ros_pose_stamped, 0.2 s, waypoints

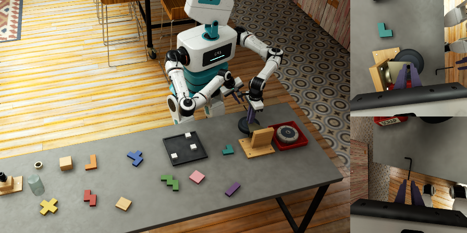R 305 83 909, 14 48 -87, -25 -83 -50, 15. L 507 -27 967, 0 0 -100, -95 30 0, 12. Base. Camera 1441 -1108 2342, -60 38 -70, 54 84 0
right_pose: {position: {x: 0.3054, y: 0.0825, z: 0.9086}, orientation: {x: -0.956, y: 0.139, z: -0.036, w: 0.257}}
right_gripper: {position: 0.0151}
left_pose: {position: {x: 0.5066, y: -0.0271, z: 0.9675}, orientation: {x: 0.593, y: -0.805, z: 0.002, w: 0.000}}
left_gripper: {position: 0.0120}
base: {forward: 0.0000, left: 0.0000, turn_left: 0.000}

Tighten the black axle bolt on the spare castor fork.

right_pose: {position: {x: 0.3052, y: 0.0827, z: 0.9087}, orientation: {x: -0.956, y: 0.139, z: -0.036, w: 0.257}}
left_pose: {position: {x: 0.5058, y: -0.0266, z: 0.9676}, orientation: {x: 0.368, y: -0.930, z: 0.001, w: 0.001}}
left_gripper: {position: 0.0072}
